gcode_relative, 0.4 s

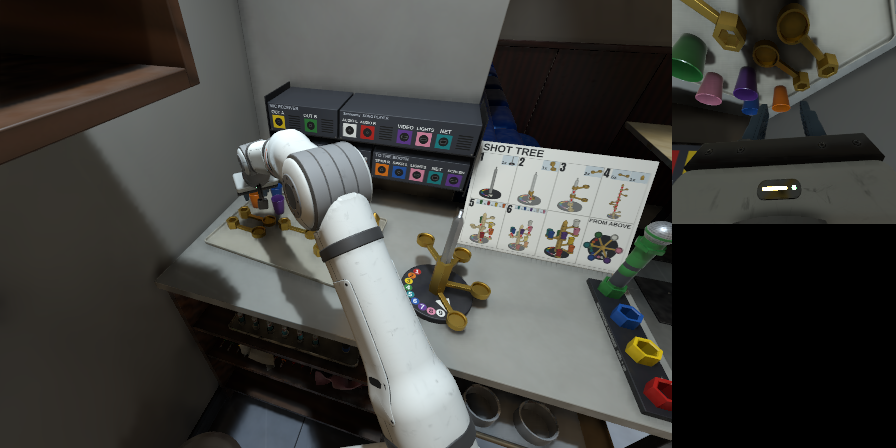R 787 297 118, 56 19 -81, -32 95 0, 44. Base. Head -6 39. Camera 9 141 621, 77 -8 -63, -11 -99 0

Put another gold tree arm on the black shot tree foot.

G91 G1 X28.9 Y40.8 Z-39.0 A1.8 B-4.8 C8.3 S44.2
